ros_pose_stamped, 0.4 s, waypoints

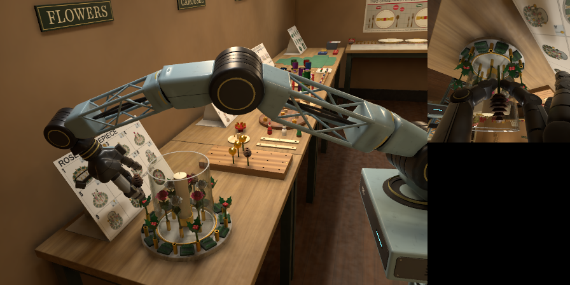R 822 47 166, -44 -29 -85, 55 -84 0, 1, tips 0 -14 176, 30 116 164, 0 11 178, -30 117 164. Camera 377 817 692, 23 -88 -41, -97 -22 -7
pose: {position: {x: 0.8222, y: 0.0472, z: 0.1661}, orientation: {x: 0.922, y: 0.273, z: -0.264, w: 0.079}}
gripper: {position: 0.0015}
thumb: {thumb_x: 0.0000, thumb_y: -0.0137, thumb_z: 0.1760}
index: {index_x: 0.0303, index_y: 0.1164, index_z: 0.1638}
middle: {middle_x: 0.0000, middle_y: 0.0111, middle_z: 0.1783}
ring: {ring_x: -0.0303, ring_y: 0.1169, ring_z: 0.1637}

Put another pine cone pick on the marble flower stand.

pose: {position: {x: 0.8115, y: 0.0709, z: 0.1293}, orientation: {x: 0.914, y: 0.291, z: -0.270, w: 0.088}}
gripper: {position: 0.0002}
thumb: {thumb_x: 0.0000, thumb_y: -0.0121, thumb_z: 0.1754}
middle: {middle_x: 0.0000, middle_y: 0.0077, middle_z: 0.1768}
ring: {ring_x: -0.0303, ring_y: 0.1202, ring_z: 0.1609}
